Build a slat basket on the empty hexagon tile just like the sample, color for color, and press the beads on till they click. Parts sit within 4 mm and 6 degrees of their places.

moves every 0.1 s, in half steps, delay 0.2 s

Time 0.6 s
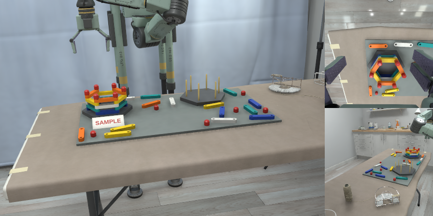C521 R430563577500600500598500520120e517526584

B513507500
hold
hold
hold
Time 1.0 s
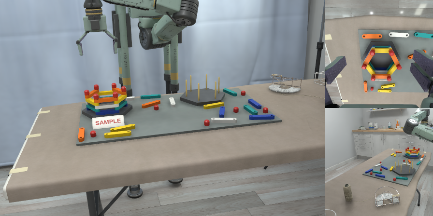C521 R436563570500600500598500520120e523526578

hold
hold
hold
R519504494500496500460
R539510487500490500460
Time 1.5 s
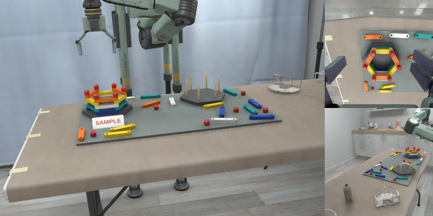C521 R435563571500600500598500520120e522526578

R567518477500484500460
R589522468500478500460
R600524465500476500460
R602526466500474500460e579524551
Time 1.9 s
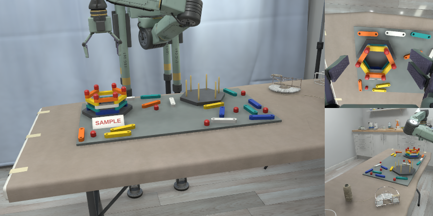C521 R446566567500600500596500529104e534530583

R605526465500474500460e574498569
R605526465501474498460e568492572
R602524466501476498461
R600526465500476500500
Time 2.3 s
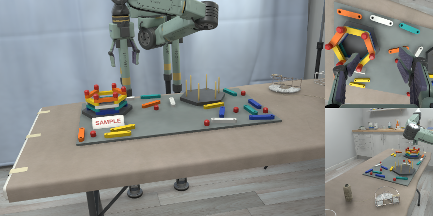C521 R468571559499600500588501547068e550532597

R600526465498474499500
R605526465499474497500e538502556
R603526464499474497500e529486556
R603526464498474499500e526494550
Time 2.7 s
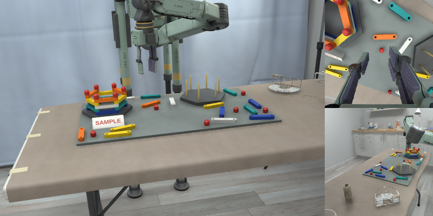C521 R490577552499600500578501562033e560536608

R602524466500476500500
R605526465500474500500
R603526464499474497500
R600526465499476497500
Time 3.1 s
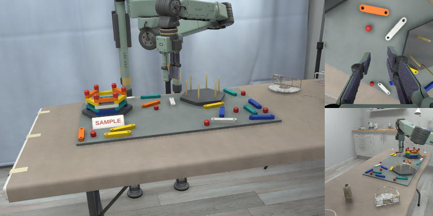C521 R512582544499600500565500576034e566538617

R600526465498476499500
R601526463498474499500
R603526464498474499500
R600524465498476499500
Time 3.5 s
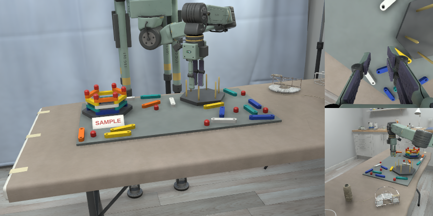C521 R534588536499600500550500587034e568541619

R600526465501474498500
R601526463501474498500
R600526465499476497500
R601524463498476499500
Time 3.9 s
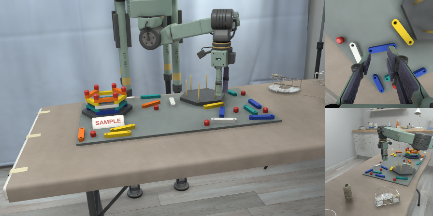C521 R556594529499600501532499595034e567545617

R602524462498474499500
R598526461499474497500
R589524466499478497500
R571518472497482496500
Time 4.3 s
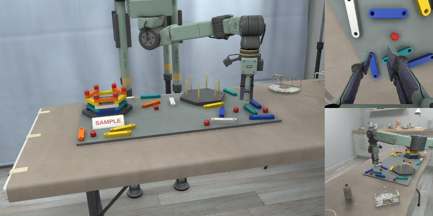C521 R579599521499600501514499599034e563548608

R547512480497488496500
R523506487499494497500
R508502493
hold
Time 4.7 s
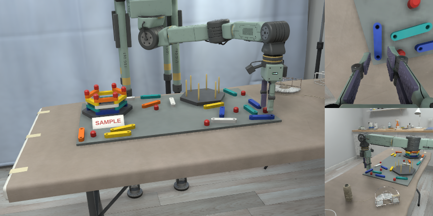C521 R592603517499600500502500600034e558550599

R501500498498500499500
hold
hold
hold
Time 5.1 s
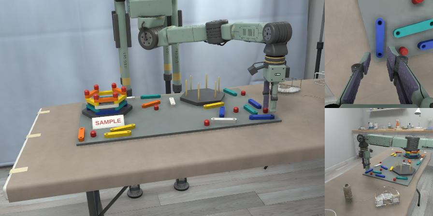C521 R593603516500600500502500600034e558550599

R495510502
R491520504500498500500
R493530505
R497534501500500500467
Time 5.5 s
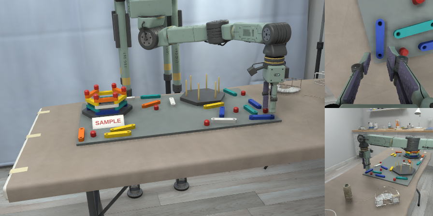C521 R592605516500600500501500600034e559551600

R500528500
R500518500
hold
hold
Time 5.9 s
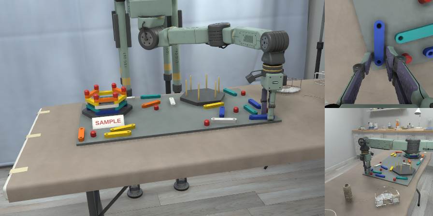C521 R592611517500600500501500600022e560554601

hold
hold
hold
R497482501
